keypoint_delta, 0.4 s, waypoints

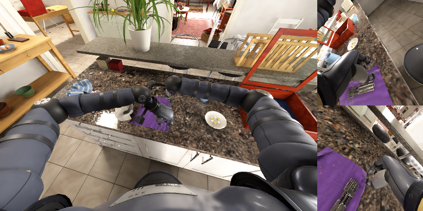R 68 496 462, 0 100 0, 17 0 99, 9, tips 15 29 124, 15 63 125, 6 43 75, -10 40 66, -21 39 60. L 33 501 266, 1 100 0, -99 1 17, 11, tips 15 -28 125, 15 -65 125, 6 -43 74, -10 -40 66, -21 -39 60. Base. Head -6 52. Camera 546, 0 78 62, 100 0 0

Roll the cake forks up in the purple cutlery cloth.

R501534499499499497500499506t500500500i500501500m500500500r500500499l500500500 L501529500504500499495500501t500500500i500499500m500500500r500500500l500500499 B500500500
